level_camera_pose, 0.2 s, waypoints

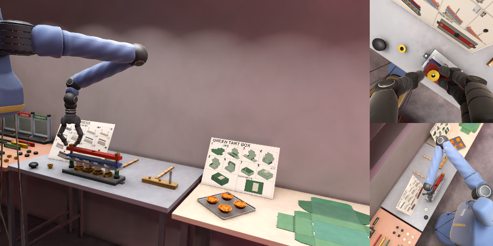R -655 439 1564, 0 100 0, 98 0 22, 30, tips 0 -27 177, 15 26 178, -15 26 178. Base. Camera 1419, 1 17 99, 100 -7 0
R336610641500600500598500522030t500500500i500500500m500500500 B500500500

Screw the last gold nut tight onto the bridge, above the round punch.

R336610641500600500581500559031
